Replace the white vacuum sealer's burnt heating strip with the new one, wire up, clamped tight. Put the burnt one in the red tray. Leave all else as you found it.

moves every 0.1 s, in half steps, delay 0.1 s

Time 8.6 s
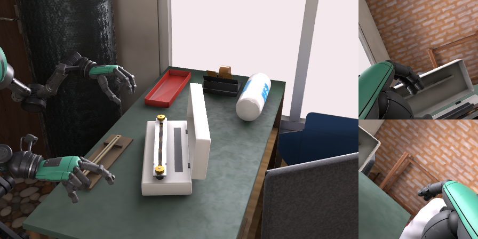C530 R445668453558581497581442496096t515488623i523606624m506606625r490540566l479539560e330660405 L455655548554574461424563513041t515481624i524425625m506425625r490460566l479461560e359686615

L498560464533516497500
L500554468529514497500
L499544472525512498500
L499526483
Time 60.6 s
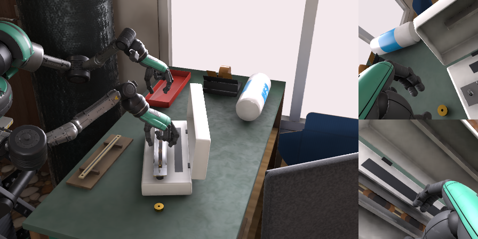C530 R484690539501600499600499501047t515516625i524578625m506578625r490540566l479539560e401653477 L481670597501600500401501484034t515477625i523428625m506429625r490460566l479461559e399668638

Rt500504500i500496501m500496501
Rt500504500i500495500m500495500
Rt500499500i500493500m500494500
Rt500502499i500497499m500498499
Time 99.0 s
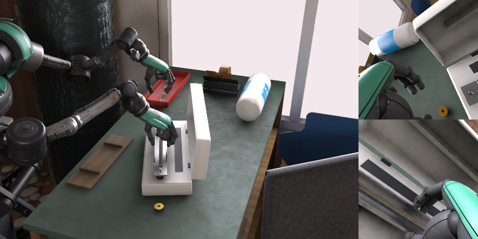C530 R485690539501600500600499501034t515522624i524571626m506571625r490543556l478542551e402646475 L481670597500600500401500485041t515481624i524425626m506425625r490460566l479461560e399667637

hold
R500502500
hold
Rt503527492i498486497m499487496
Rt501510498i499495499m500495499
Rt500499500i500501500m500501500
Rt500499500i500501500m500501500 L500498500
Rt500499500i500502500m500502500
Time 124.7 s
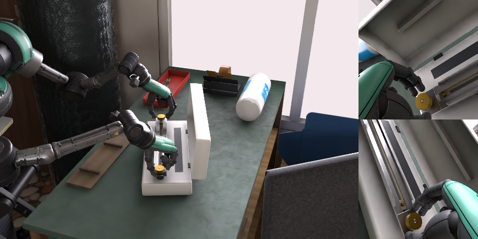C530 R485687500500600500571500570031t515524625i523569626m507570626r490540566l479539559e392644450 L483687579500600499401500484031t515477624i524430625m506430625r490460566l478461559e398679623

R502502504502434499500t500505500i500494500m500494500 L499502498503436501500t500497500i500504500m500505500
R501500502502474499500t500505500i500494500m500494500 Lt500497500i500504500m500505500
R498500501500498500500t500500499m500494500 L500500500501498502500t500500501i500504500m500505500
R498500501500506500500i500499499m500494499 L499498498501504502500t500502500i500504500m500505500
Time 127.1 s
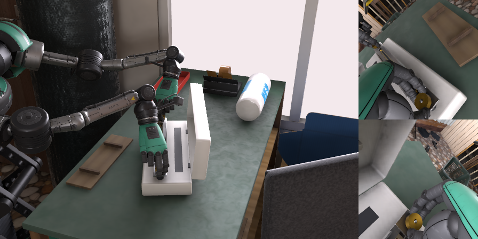C530 R485688500500600500528500404019t513528624i524562626m506561625r490542556l478542551e404641480 L484687579500600500534500594019t516470624i524435625m505438625r490458556l478458551e416654615

R498498501500502500500t501503500i500498500m500499500r500501500 L499496503500502500500t500498500i500502500m500501500r500499500
R498498501500504500500t500499500i500501500m500501500r500499500 L499496503500504500500t500501500i500499500m500499500r500501500
R498498501500506500500t500499500i500501500m500501500r500499500 L499496503503504501500t500501500i500499500m500499500r500501500
R498498501500506500500t500499500i499502500m500502500 L499498503503504501500t500502499i500499499m500499499
R498498501500506500500t500498500i500503500m500503500 L498498501500506500500t500503500i500498500m500498500
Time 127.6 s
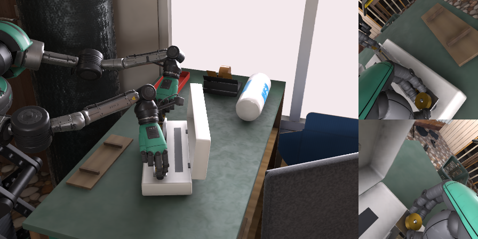C530 R485688500500600500526500403022t513526625i525564626m506563625r490542556l478542551e404641481 L484687579500600500536500593022t516472624i524432626m505436626r490458556l478458551e417653614

R498498501501492502500t501494499i500507499m500508499r500499502l500499501 L498498501500492500500t500505500i499495499m500493499r500501502l500501501
R500498500501450502500m500508500r500497503l501498505e488500440 L498498501500450500500i499495500m501492500r500502503l501503503
R501500497500408500500t501497500i499505500r500499506l500499504 L497500503500408500500t500503501i500498500r500501506l501502505
R499498498500388500500t501500500l501498504 L496498502500388500500m501498500r500500504
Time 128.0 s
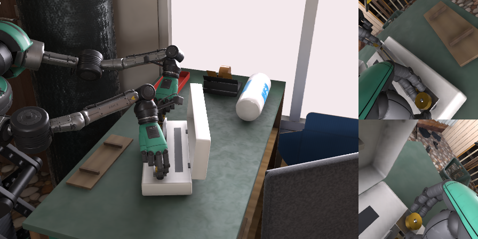C530 R485687500500600500544500410035t514521624i524571625m506571625r490539559l478540554e402641471 L484687579500600501516500599034t516477624i524427625m506428625r490460559l478461553e412661621

R497498499500382500500r500500503l500499504e455502391 L496496500500382500500i500501500m500501500r500501503e435574553
R500498500502380499500r500500502l501499504 L497498499500382500500t500501500m500501500r500500502l500500502
R500500500503382501500r500500502l500500503 L498500501500382500500r500500502
R500500500503386501500r500500502e464504443 L499500498500388500500r500500502l500500502
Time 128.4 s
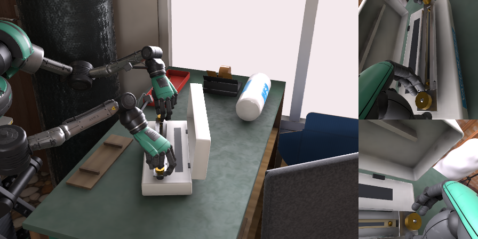C530 R485687500500600499592500462036t515522624i523572626m506572625r490540563l479539558e396641456 L484687580500600501447499585035t515478625i524428625m506428625r490461563l479461557e402671629

R500498500504392498500r500500502e476494462 L499498498500394500500r500500502
R502498499504396498500 L499500498500398500500l501500502
R502498499504400498500 L499500498500400500500r500499501
R501500502504400498500t500505500i500494500m500495500 L498502496500400500500t500495500i500505500m500505500
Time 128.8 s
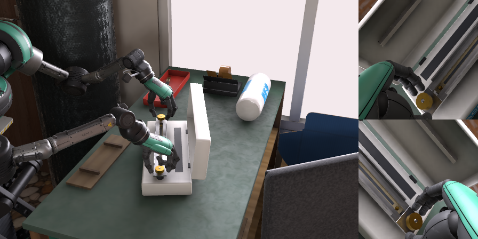C530 R485687500499600499593501537036t515522624i523572626m506572625r490540566l478539559e391641448 L483687580500600500403500524035t515479625i524428625m506428625r490460565l479461559e397677628

R503500501502398499500 L501500497501400502500
R503500501502406499500i500494500m500495500 L499502498501408502500t500495500i500505500m500505500
R499500503502442499500t500504500i500494500m500495500 L499502498503442501500t500495500i500505500m500505500
R499500503501480497500i500494500m500495500 L499502498503480501500t500501500i500505500m500505500
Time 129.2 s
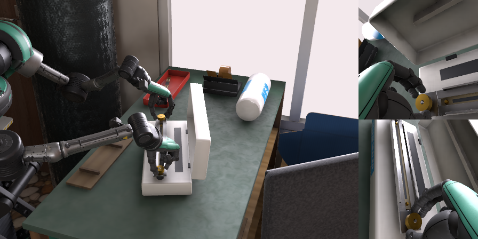C530 R485687500499600500548501588026t515526624i523566626m506567625r490540566l478539559e396643458 L484687579501600499410500457026t515474625i524433625m506433625r490460566l479461560e401678617

R497500499499502498500t500499500i500494500m500495500 L497500499502502504500i500505500m500505500
R499500498i500499499m500495500 L497498499501506502500i500501500m500505500
R499500498498506501500t501502500i500496499m500499500 L499500498501506502500t500495499i499503499m500501499
R499500498498514501500t501510498i499494498m500497498r500501499l500500499 L499500498500514500500t501488497i499506498m500503498r500500498l500500498
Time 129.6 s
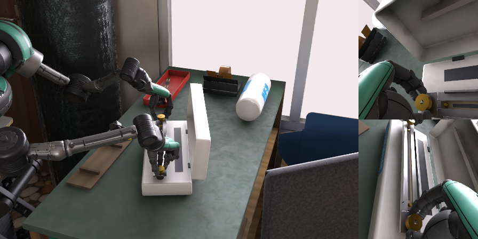C530 R485688501500600500542500591023t515525624i524563626m506562626r490540566l478539559e397643459 L484687579500600500413500451023t515475625i524436626m506439626r490460566l479461560e402678615

R499500498500546500500t502516496i499491498m500495497r500500497l501500497e477496455 L498498501500546500500t501486497i499507498m500504498r500500497l500500497
R497500499500578500500t501514497 L499498503500578500500m500505498r500500497
R496500500500594500500t502514497m500495498r500500497l501501497 L499498503500594500500t501487497i499507498r500500497l501499497
R498500501500596500500t503515496i498489496m500493497r500500497e477494466 L499498503498596501500t500486496i498509497m500506497r500500497
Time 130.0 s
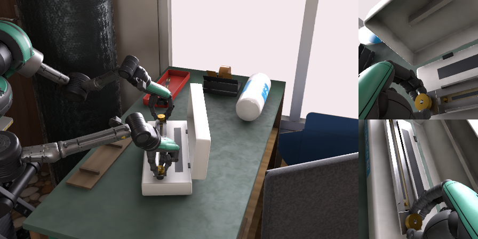C530 R485688500500600500566501575020t514528624i525562626m506562625r490540563l479539557e393643452 L483687579500600500402500478020t516472624i524436626m506439625r490460563l479461557e400679621

R498500501500596500500t504516495i497488496m500491496r500500497l500500498 L499498503497596499500t500485496i498510497m500507497r500500497l501499498
R498500501497600499500t505517495r500500497l500500498 L501498502497600499500t500484496r500500497l500500498
R498500501497604499500l500500498 L501496502498604501500i498511497l500500498
R498500501498610501500r500501497l500501498 L501496502498608501500r500499497l500500498
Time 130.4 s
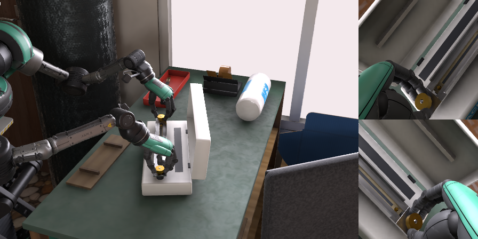C530 R485687500500600500599500516019t513528624i524562626m507562625r491540560l479540554e391641448 L484687579500600501411499545019t516471624i524436626m507439625r490460560l479460554e398676629

R498500501498614501500 L501498502497612499500
R498500501496614502500e546494585 L501498502497614499500
R498500501496614502500m499492497r499501499l500501499 L501498502498616501500t500485495r499499499l500499499
R498498501498614501500 L500498500500616500500
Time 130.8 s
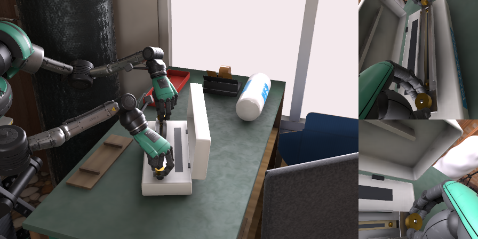C530 R485688500500600501576501435019t514528624i524562626m507561625r491541557l479541552e400640465 L484687579500600500477500597019t516471624i524435626m507438625r490459557l479460552e409665624

R496498502498602501500 L500496500498602501500
R496500502496562502500m500494498r500502499 L499496503498562501500t499486496i498512496m499508497r500498499l500499499
hold
R497498503498504501500
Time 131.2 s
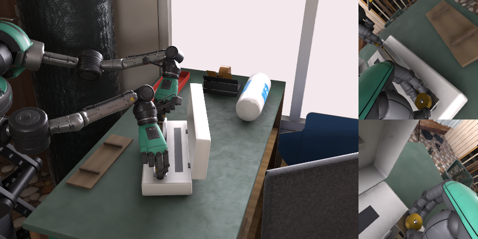C530 R485688500500600501530500404019t514528624i524562626m506561625r490542556l478542552e404640479 L484687579500600500532501595019t516471624i524435626m506438625r490458556l478459551e416654615

hold
hold
R498500501500502500500t502512497i499492498m500495498 L500496504502502499500t500491498i499508498m500505498
R498500501500504500500t501503500i500498500m500499500 L500496504502504499500t500498500i500502500m500501500
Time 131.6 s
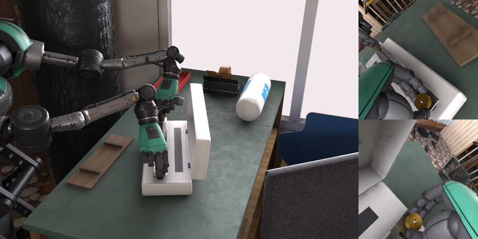C530 R485688500500600500528500404019t515528624i524562626m506561625r490543556l478542551e404640480 L484687579500600500534500594019t515471624i524435626m506438625r490457556l478458551e416654615

R498498501501506502500t500499500i500501500m500501500 L500496504500504500500t500501500i500499500m500499500
Rt500499500i499501500m500502500 L499498503500504500500t500501500i499499500m500499500
R498500501500504500500t500498500i499502500m500502500 L499498503500506500500t500502499i499499499m500499499
R498498501500498500500t500498500i500502500m500502500 L499498503501498502500t500503499i500499499m500498499
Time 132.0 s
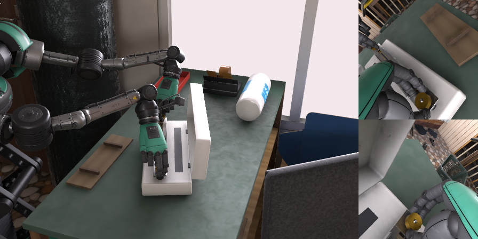C530 R485688500500600500525500403023t514526624i524564626m506563626r490543556l478542551e405640482 L484687579500600500537500593023t515472624i524432626m506436626r490457556l478458551e417653615

R500498500500460500500t500494500i500509499m500508500r500499502l500499502e490496448 L498498501501458502500t500507500i500495499m500492499r500501502l500501501
R502498499500416500500t500495500r500497503l500499504 L498498501502416499500t500505501i500495500m501492500r500504504l501503503
R499498498500390500500t501498500i500505499r500499505l500499503 L497498503502390499500i499497500m501495500r500501505l500501504
R497498499502382499500m500502500r500499503l501498503e455504384 L496496502500382500500r500501503l500501503
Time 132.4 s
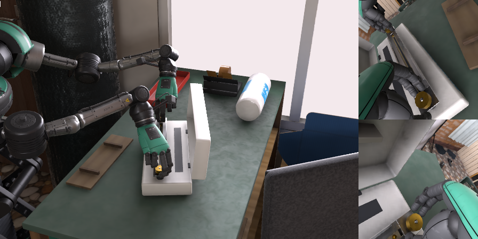C530 R485687500500600499566500425036t515521624i524573625m506571626r490541559l478540555e401640467 L484687580500600501490499599036t515478624i524427626m506427625r490459560l478460554e409664624

R499498498503380501500i500499500r500500502l501498503 L496498500500382500500i500501500m500501500r500499504l501501505
R500498500503382501500r500500502l501499504 L497500499500382500500e448550530
R502498499502386499500r500500502 L499500498499388498500r500499503l501500504
R502498499504392498500r500500502e472496458 L499498498499392498500r500500502
